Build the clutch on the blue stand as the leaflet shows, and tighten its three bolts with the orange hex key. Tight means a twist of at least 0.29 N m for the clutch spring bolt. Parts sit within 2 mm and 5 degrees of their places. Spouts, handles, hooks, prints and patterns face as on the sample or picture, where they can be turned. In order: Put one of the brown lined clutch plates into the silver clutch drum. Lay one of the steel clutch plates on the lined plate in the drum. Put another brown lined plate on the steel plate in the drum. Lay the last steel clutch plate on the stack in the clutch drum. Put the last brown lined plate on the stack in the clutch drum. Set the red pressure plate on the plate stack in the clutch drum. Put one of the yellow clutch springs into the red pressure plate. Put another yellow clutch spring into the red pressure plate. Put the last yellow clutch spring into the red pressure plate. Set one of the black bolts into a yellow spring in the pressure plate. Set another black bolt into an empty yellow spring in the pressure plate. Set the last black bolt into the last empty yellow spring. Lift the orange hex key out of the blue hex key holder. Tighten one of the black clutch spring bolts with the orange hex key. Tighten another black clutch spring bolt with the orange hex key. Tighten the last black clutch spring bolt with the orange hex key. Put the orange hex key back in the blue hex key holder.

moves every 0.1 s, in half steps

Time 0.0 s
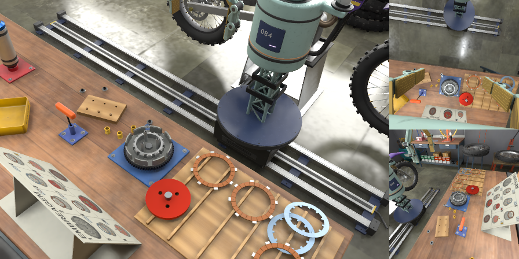C548 R517645475500600500579500438176e576496555

hold
B500505500
B500517500
B500531500
B500537500
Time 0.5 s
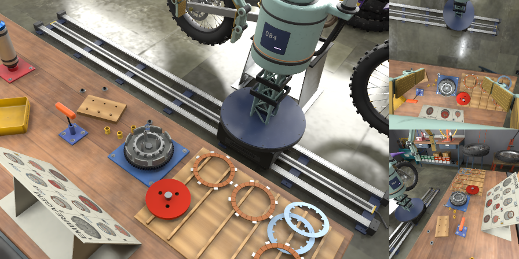C548 R524645470500600500579499438176e581496551

B500533500
B500518500
hold
hold
hold
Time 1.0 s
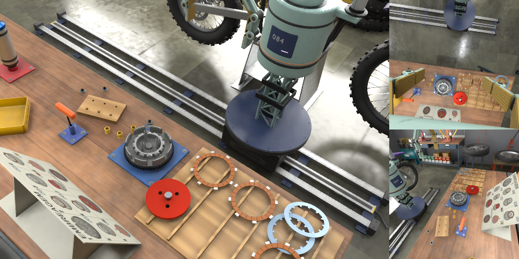C548 R529645466500600500579500438176e588496546

hold
hold
hold
R505508484
R512520464
R521536436498498499500
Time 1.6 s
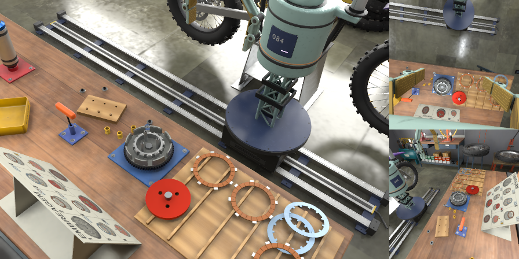C548 R530646463500600500579500438176e587497543

R526546419498496499500
R530550407497496498500
R532552404497496498500
R532550404497496498500
R532552404495496496500
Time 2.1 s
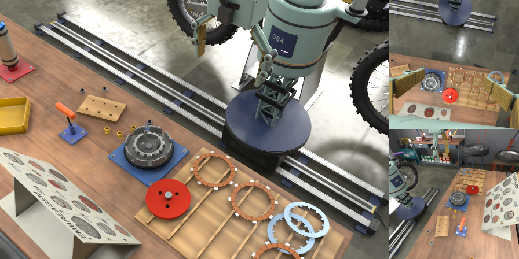C548 R537658440502600500581499441176e584507524

R531554406494496498500
R531552406494496498500
R532550404494496498500
R530552403492498497500
R532552404492498497500
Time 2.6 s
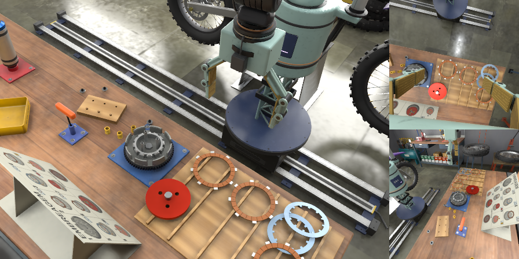C548 R545672416504600499582496443176e583521505

R532550404494496498500
R532552404494496498500
R532552404494496498500
R529552404492496497500
R530552403
